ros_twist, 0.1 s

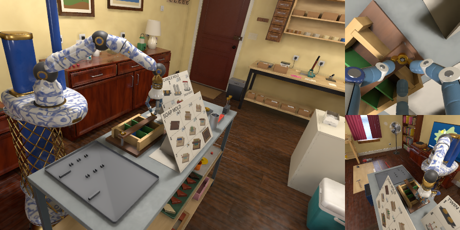R 530 346 968, 0 -1 -100, 94 33 0, 26, tips 0 -21 147, 18 10 146, -18 10 147. Base. Camera 1133 -594 1549, -40 79 -47, 85 51 13

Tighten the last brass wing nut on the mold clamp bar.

twist: {linear: {x: 0.012, y: 0.029, z: 0.009}, angular: {x: 0.01, y: -0.02, z: 2.14}}
gripper: {position: 0.026}
thumb: {thumb_x: 0.000, thumb_y: 0.000, thumb_z: 0.000}
index: {index_x: 0.000, index_y: 0.000, index_z: 0.000}
middle: {middle_x: 0.000, middle_y: 0.000, middle_z: 0.000}
cmd_vel: {linear: {x: 0.000, y: 0.000}, angular: {z: 0.00}}
